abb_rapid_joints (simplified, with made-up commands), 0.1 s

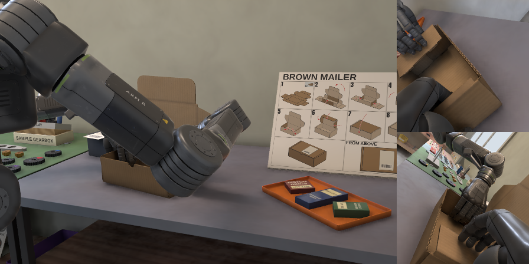R joints 37 33 -40 82 103 -71 -73, 449 -88 73, -2 41 -91, -4 91 41, 51, tips 15 14 124, 21 80 125, 4 80 125, -12 80 121, -27 82 109. L joints 38 34 -45 89 79 -74 -56, 435 128 24, 0 0 -100, -1 100 0, 3, tips 14 -40 123, 18 -58 124, 3 -57 122, -12 -57 119, -27 -58 109. Torso joints 336. Base. Camera -356 -944 427, 71 67 -22, 68 -73 -4
T_ROB_R: MoveAbsJ [37.2,32.5,-39.8,81.8,103.1,-70.6,-73.3], v10, fine, tool0;
T_ROB_R: g_MoveTo 50.9;
T_ROB_R: Set_thumb [14.7,14.1,124.2];
T_ROB_R: Set_index [21.2,80.2,125.2];
T_ROB_R: Set_middle [4.1,79.8,125.4];
T_ROB_R: Set_ring [-12.3,80.1,121.4];
T_ROB_R: Set_little [-27.4,82.0,109.1];
T_ROB_L: MoveAbsJ [38.1,34.3,-45.3,89.2,78.7,-74.1,-56.5], v10, fine, tool0;
T_ROB_L: g_MoveTo 3.1;
T_ROB_L: Set_thumb [14.0,-39.6,122.7];
T_ROB_L: Set_index [18.1,-58.1,124.1];
T_ROB_L: Set_middle [3.4,-57.1,122.3];
T_ROB_L: Set_ring [-12.2,-56.8,119.4];
T_ROB_L: Set_little [-26.9,-57.8,108.6];
Set_torso [335.8];
Set_base [0.0,0.0,0.0];

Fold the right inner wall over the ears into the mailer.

T_ROB_R: MoveAbsJ [39.9,32.1,-44.5,83.3,95.4,-69.7,-67.4], v200, fine, tool0;
T_ROB_R: g_MoveTo 50.5;
T_ROB_R: Set_thumb [15.0,14.6,124.2];
T_ROB_R: Set_index [20.7,80.1,125.2];
T_ROB_R: Set_middle [4.0,80.0,125.2];
T_ROB_R: Set_ring [-12.4,79.9,121.3];
T_ROB_R: Set_little [-27.1,81.7,109.2];
T_ROB_L: MoveAbsJ [38.1,34.4,-45.3,89.3,78.8,-74.0,-56.6], v20, fine, tool0;
T_ROB_L: g_MoveTo 0.0;
T_ROB_L: Set_thumb [15.6,-64.3,111.5];
T_ROB_L: Set_index [19.6,-38.1,114.3];
T_ROB_L: Set_middle [4.4,-45.9,114.9];
T_ROB_L: Set_ring [-11.4,-56.7,119.4];
T_ROB_L: Set_little [-27.6,-58.6,108.6];
Set_base [0.0,0.1,0.0];
